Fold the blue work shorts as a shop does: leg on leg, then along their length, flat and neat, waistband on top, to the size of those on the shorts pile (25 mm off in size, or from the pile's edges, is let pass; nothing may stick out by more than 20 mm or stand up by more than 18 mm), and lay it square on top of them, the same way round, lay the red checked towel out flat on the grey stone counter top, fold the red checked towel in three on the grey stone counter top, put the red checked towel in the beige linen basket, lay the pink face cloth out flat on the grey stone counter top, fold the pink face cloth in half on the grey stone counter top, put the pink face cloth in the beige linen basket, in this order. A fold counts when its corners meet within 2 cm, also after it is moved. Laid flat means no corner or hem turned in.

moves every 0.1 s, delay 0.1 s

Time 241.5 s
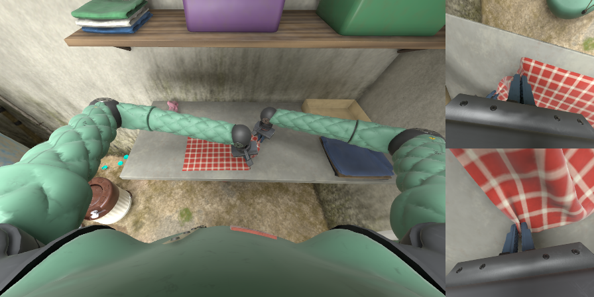C555 R560684395500600503424498564009e655594317 L532659348528595510404528504003e393592357 E500555

hold
R499499499
R499498499
hold
R499497499
R497492501501498499500
R495487502501496498500e493495511
R492483505500494496500e489492516
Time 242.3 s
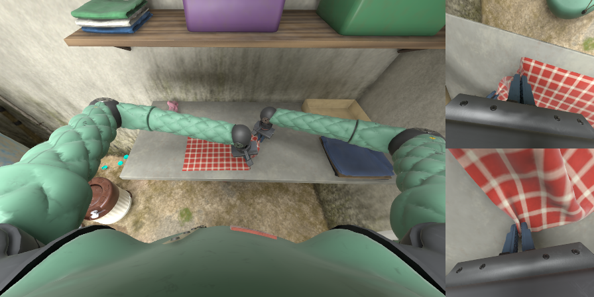C555 R559683395501600504423498564009e655594317 L532659348528595510404528504003e392592357 E500555

R489479507499492495500
R487478508499490495500
R487479509499489495500
R486479509500488495500
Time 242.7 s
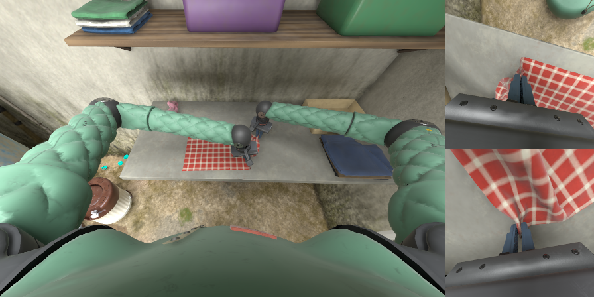C555 R556677398506600503417503556009e651590324 L532660348528595510404528504003e392592357 E500555

R485480509500489495500
R483481510499489495500
R483481511499489495500
R482483511499489495500e478491522
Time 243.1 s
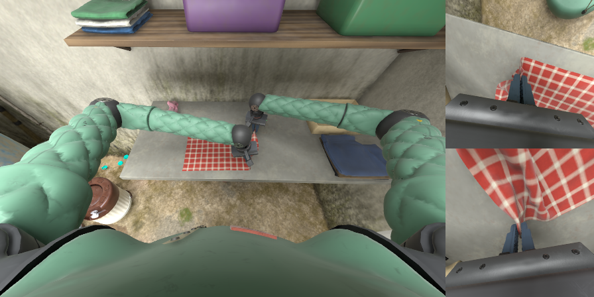C555 R550669402512599504409510541009e645586331 L532660348528595510404528504003e393592357 E500555

R482484511499488495500
R481484511499488494500
R480485511499489494500
R480487511498489494500
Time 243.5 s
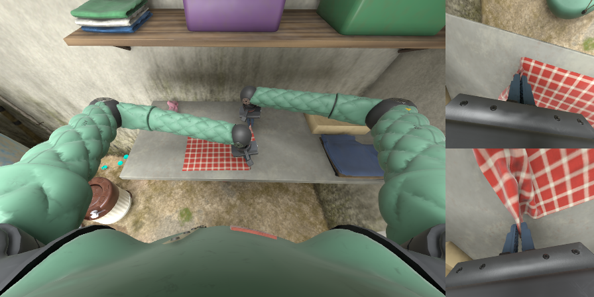C555 R543662408519598505405517524008e636582340 L532659348528595510404528504003e393592357 E500555

R481489510498489494500
R484491509499491494500
R489494506499494496500
R494497502500497498500
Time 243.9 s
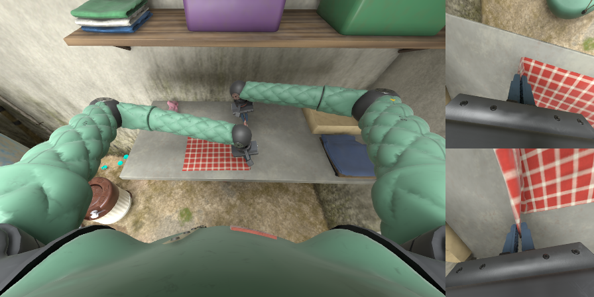C555 R535656413528596506404528506008e627579347 L532659348528595510404528504003e393592357 E500555

hold
hold
R500498499
hold
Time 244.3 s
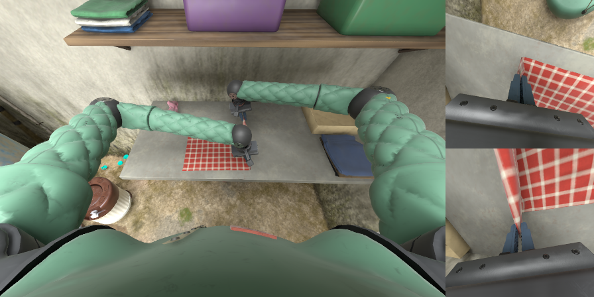C555 R533656414530595507405529503008e625578349 L532659347528595510404528504003e393592357 E500555

R495500499500500499500 L495500499500500498500
R490502499500500497500 L490501499500500497500
R483504499500500495500e474501513 L484503498500500495500
R479506500500500493500 L481505498500501493500
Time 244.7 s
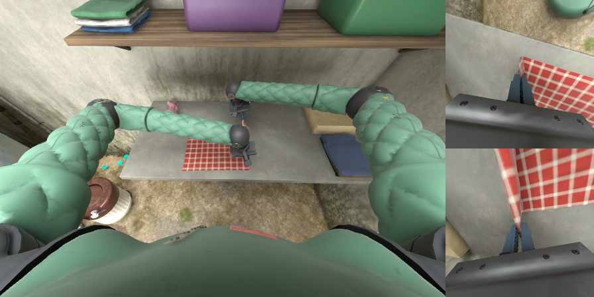C555 R531657414531595507405531503008e622579350 L530660348530595510405530504003e390592355 E500555

R478507500500500493500 L480507499500501492500
R479509499500500492500 L480508499500500492500e467505480
R480509499501500492500 L481508498500500492500
R480509499501500492500 L483509498500501492500
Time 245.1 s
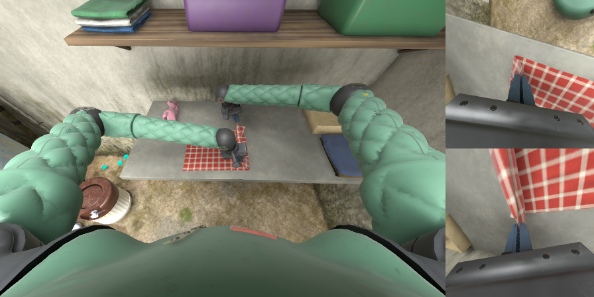C555 R523661415541591506409541503003e610580356 L523663348540591510408540504003e377595347 E500555

R482511499500500493500 L484510499500501492500
R482512499500500494500 L484511499500500492500
R484514499500501494500 L485512499500500494500
R484515499500500494500 L486513499500500495500
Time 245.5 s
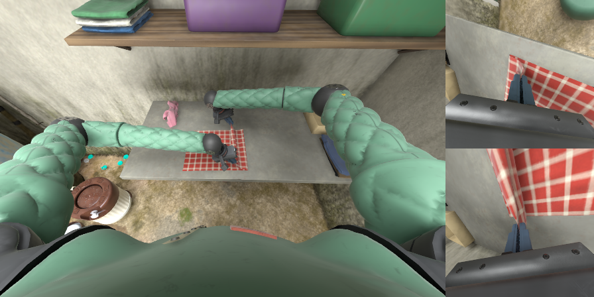C555 R515666415551586506414551504003e597583360 L515668348551585509414551505003e364598338 E500555

R485516499501500495500 L488513499500500495500e485501487
R486516499501500495500 L489514498500501494500
R487517499500500495500e465510503 L488515499500501494500
R487516499500500495500 L488515499500500494500
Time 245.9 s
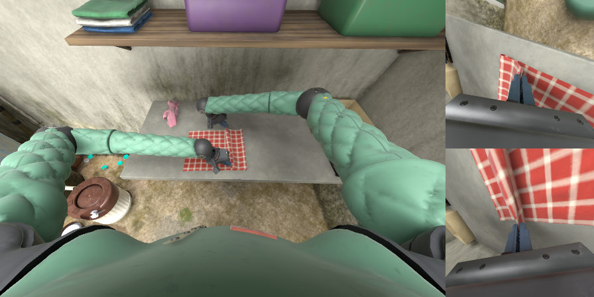C555 R508674415558581506419558504003e585588361 L509674348558581508419558505002e356600330 E500555

R490513500501500495500 L490513499500500495500
R493510499500500496500 L493510498500500497500
R497504499 L497504499
hold
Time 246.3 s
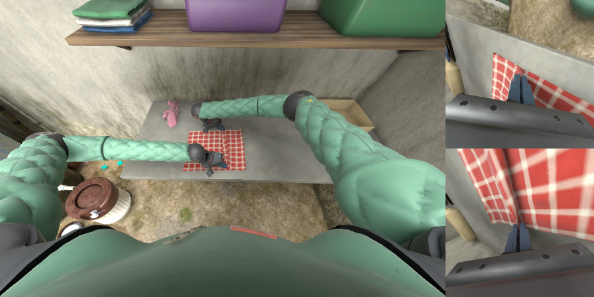C555 R504680415564577506423564504003e575591362 L505680348564577508423563505002e351602324 E500555

hold
L502499498
hold
hold
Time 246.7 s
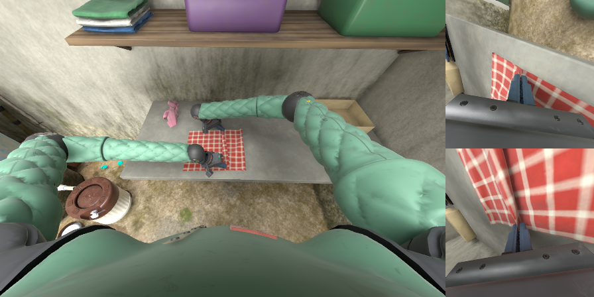C555 R503681415564576505423564504003e574591362 L504681348564577508423564505002e351602324 E500555

hold
R502499499 L503499498
hold
hold
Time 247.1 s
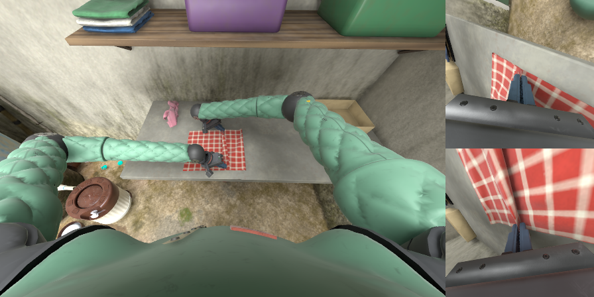C555 R503681415564576505423564504003e575591362 L505681348564577508423564505002e351602324 E500555

L501499499
hold
R500498499500500500509 L500499499500500500510
R500499499 L500500498
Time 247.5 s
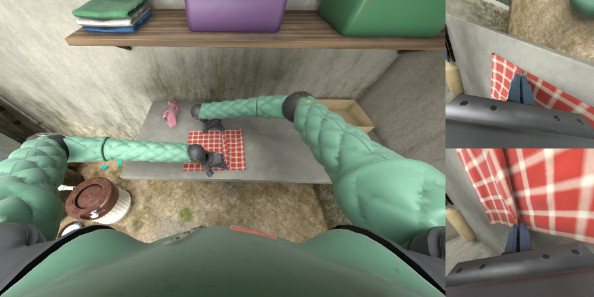C555 R503681415564576505423564504003e574591362 L505681348564577508423564505002e351602324 E500555

R500499499500500500518 L501500498500500500523
R503498499 L503498499
R505497499500500500517 L504497499500500500519
R507495499 L506496499
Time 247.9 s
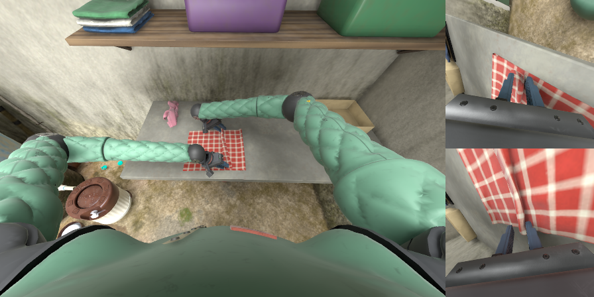C555 R503681416565576505424564504026e574591362 L505681348564576508423564505025e351602325 E500555

R506498498500500501508 L505498499500500501508
R507496499 L507496499
R507496499 L507497499
R506496499e497493503 L506496498
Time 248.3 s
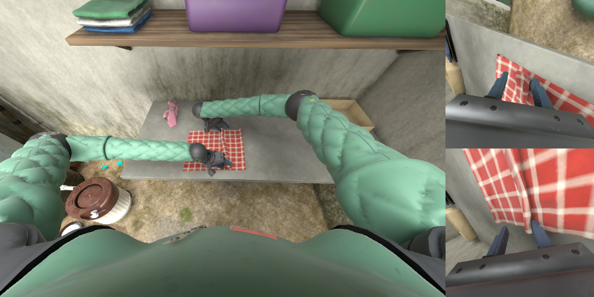C555 R506679416564577505423564504048e577590362 L508679348564577508423564505048e353602326 E500555

R504496498e494491504 L504496497
hold
hold
L501499499
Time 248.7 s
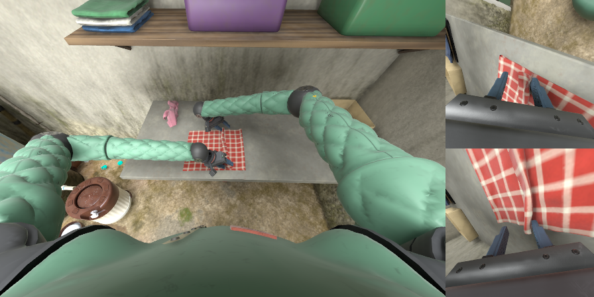C555 R507677415564576505423564504048e578586363 L508677348564576508423564505048e353603326 E500555

hold
hold
R500499499500500503503 L501500499500500503504e506493510
R499500498500500507507 L501500499499500508511e511491516
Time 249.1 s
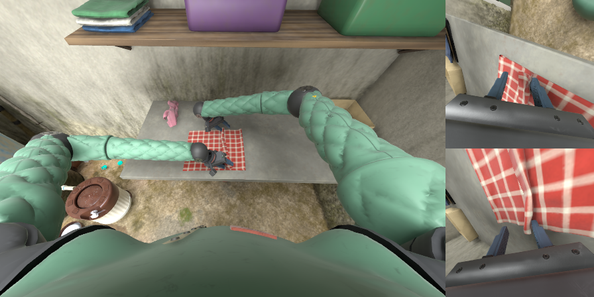C555 R507678415564577505423564504048e578586363 L508678348564577508423563505048e354603326 E500555

R498501498500500512500 L501501500498500512500
R498502499500500516504 L500502500498500515507
R497502499499499517500 L500502500498500517500
R497502499499499517504 L500503500498500518506
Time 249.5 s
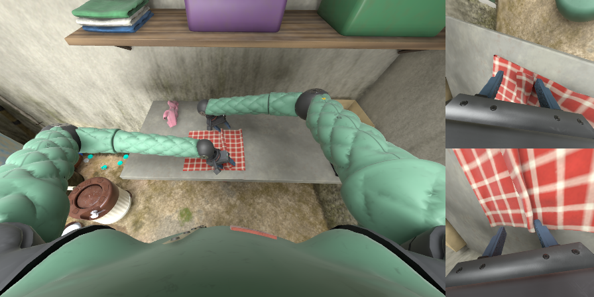C555 R506679415548588505412548504059e586588361 L508679348548587506412548504066e360600333 E500555

R497503498500500518500 L500502500498500518500e531489528
R498503498500500517500 L499503500499500517503
R498503499500499517500 L500504500500500518500
R497503498500499517504e521511489 L500504500500500517500
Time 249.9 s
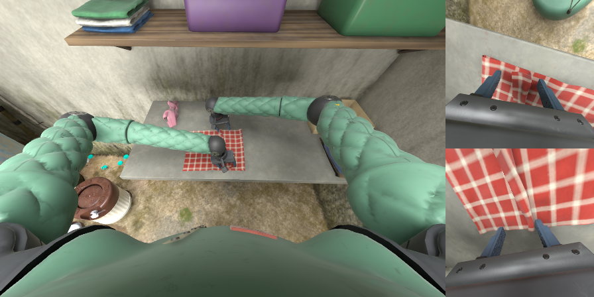C555 R504681415524597505403524503063e598592357 L507681349524597505403524503075e371596344 E500555

R497502499500500517500 L499503500500499517500
R496502499500500515500 L497503499500499515500e530493518
R493503498500500509500 L492501499500500509500
R488500499500500503496 L485500499500500503497
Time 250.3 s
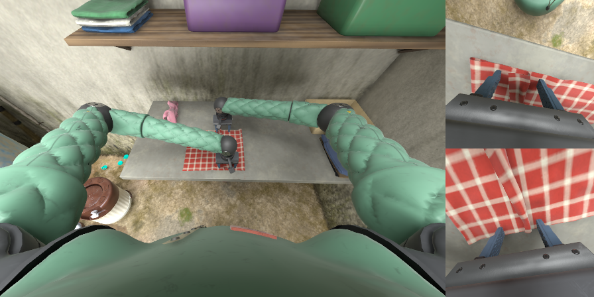C555 R501682415501600505400501502067e607596351 L506682349501600505400501502075e384594352 E500555

R486500498 L481500499
R486500499500500500493 L480500499500500500492
R487500499 L481500499
R489499499500500500496 L483500499500500500493
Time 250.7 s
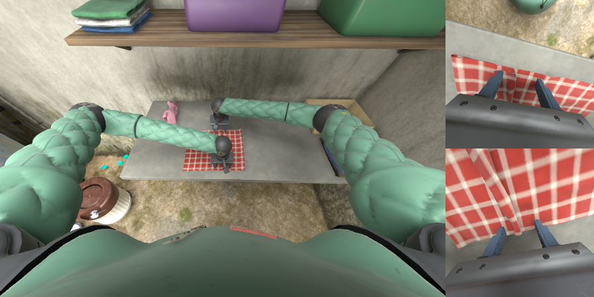C555 R496683415500600505400500502060e605598352 L499683349500600505400500502067e380592350 E500555

R489499499 L483500499e486494494
R488499499501500500497 L483499499500500500494
R487499499 L483499499
R486499499500500500496e482501505 L482500499500500500494
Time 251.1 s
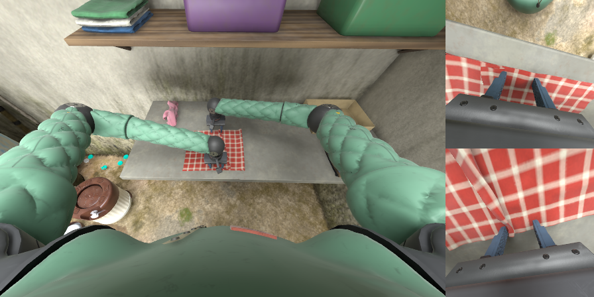C555 R491683415500600506400500502053e600599353 L492683349500600505400500502054e372590347 E500555

R485499499 L482499499500500500495
R485499499500500500495 L483499500500500501496
R485499499 L483499500
R485497499 L484497499
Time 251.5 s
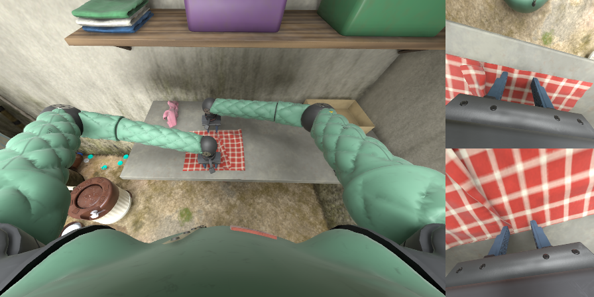C555 R484684415500600505400500502044e594599355 L483684350500600505400500502044e365588343 E500555

R486492498 L486493498e487491494
R488488498 L488488498e488490495
R491484498 L491484498e491489497
R494483497 L494484497500500500500e492490498
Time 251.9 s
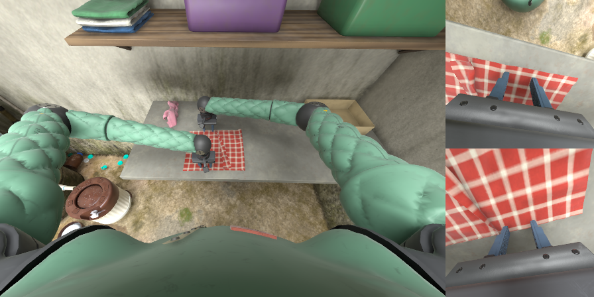C555 R479681415500600505400500502044e589598356 L477681349500600505400500502044e359585340 E500555

R497485498 L497486498
R498488498 L499489498
hold
L500497499
